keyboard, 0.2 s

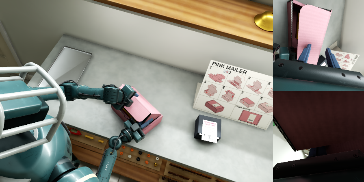R 144 1067 530, 80 -5 60, -60 -6 80, 2. L 51 974 589, 45 79 41, 60 -61 52, 45. Base. Camera 1186, 6 84 55, 100 -7 0

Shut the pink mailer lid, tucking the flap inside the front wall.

R> x2
